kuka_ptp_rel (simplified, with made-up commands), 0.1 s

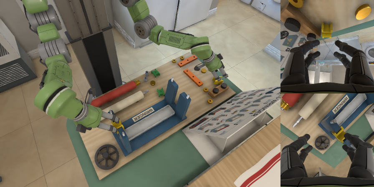R joints 7 6 58 52 129 158 64, 555 -186 211, 0 27 -96, 67 72 20, 90, tips 18 -53 147, 18 53 146, -18 53 146, -18 -53 146. L joints 19 7 12 84 127 86 108, 556 479 95, 31 57 -76, -88 48 0, 40, tips 19 28 146, 18 -28 146, -18 -28 146, -18 28 146. Torso joints 838. Base. Camera 851 -181 800, -48 26 -83, 51 86 -3

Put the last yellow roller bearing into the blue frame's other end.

R: GRIP(90.6)
L: PTP_REL {A1 0.07, A2 -0.05, A3 0.05, A4 0.01, A5 0.06, A6 -0.04, A7 -0.05}
L: GRIP(39.8)
